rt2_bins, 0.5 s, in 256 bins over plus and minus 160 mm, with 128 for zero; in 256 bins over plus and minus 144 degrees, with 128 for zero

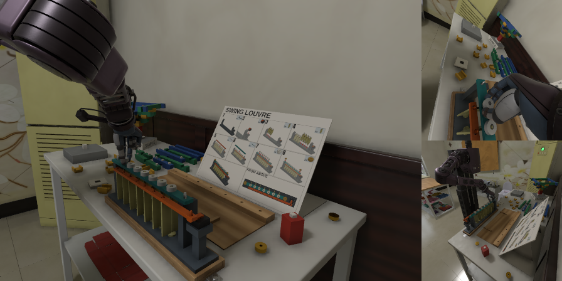R 390 -139 927, 0 0 -100, 64 77 0, 13, tips 12 24 104, 20 50 106, 5 50 105, -9 36 47, -18 35 43. Base. Camera 107 -790 1143, 66 71 -23, 74 -68 2

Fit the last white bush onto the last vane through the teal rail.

0 128 128 127 128 128 128 135 127 109 130 129 146 129 128 145 129 128 128 130 128 128 129 128 128 128
